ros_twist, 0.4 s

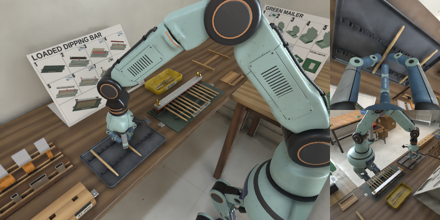R 468 173 32, 0 0 -100, 14 99 0, 20, tips 0 -18 146, 15 9 147, -15 9 146. Base. Camera 85 504 634, 39 -62 -68, -84 -55 2

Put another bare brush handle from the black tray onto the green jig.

twist: {linear: {x: 0.002, y: 0.000, z: -0.033}, angular: {x: 0.00, y: 0.00, z: 0.00}}
gripper: {position: 0.020}
thumb: {thumb_x: 0.000, thumb_y: 0.000, thumb_z: 0.000}
index: {index_x: 0.000, index_y: 0.000, index_z: 0.000}
middle: {middle_x: 0.000, middle_y: 0.000, middle_z: 0.000}
cmd_vel: {linear: {x: 0.000, y: 0.000}, angular: {z: 0.000}}
